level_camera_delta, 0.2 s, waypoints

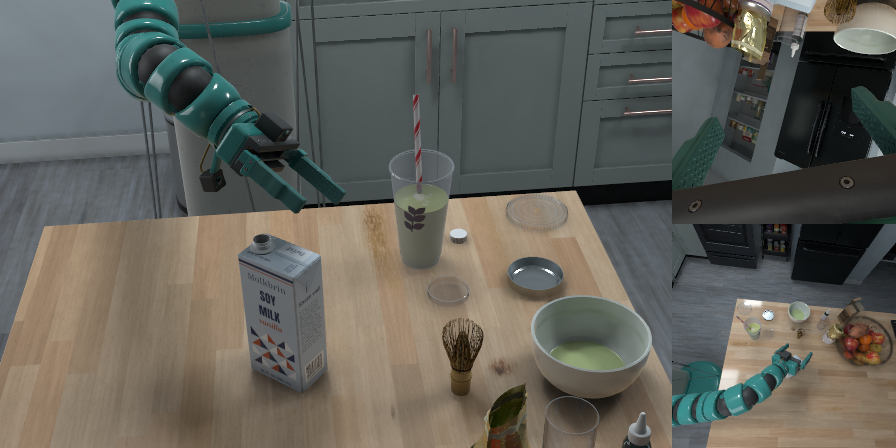R -51 648 1010, 72 41 -55, 37 44 82, 110. Camera 928, -2 56 83, 100 4 0

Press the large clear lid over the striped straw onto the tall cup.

R544467501484492518500
